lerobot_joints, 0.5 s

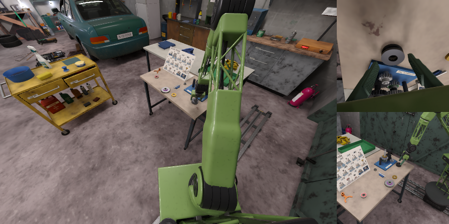R joints 12 44 125 0 -11 -1, 779 -160 49, 36 -8 -93, 21 98 0, 76. Torso joints 676. Base. Camera 17 187 793, 65 -7 -76, -11 -99 0
{"j1.pos": 12.5, "j2.pos": 44.4, "j3.pos": 125.0, "j4.pos": 0.5, "j5.pos": -11.3, "j6.pos": -0.6, "grip.pos": 73, "t1.pos": 675.8, "forward.pos": 0.0, "left.pos": 0.0, "turn_left.pos": 0.0}

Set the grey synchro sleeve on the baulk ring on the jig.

{"j1.pos": 12.5, "j2.pos": 47.6, "j3.pos": 123.2, "j4.pos": 0.4, "j5.pos": -12.8, "j6.pos": -0.5, "grip.pos": 73, "t1.pos": 675.8, "forward.pos": 0.0, "left.pos": 0.0, "turn_left.pos": 0.0}
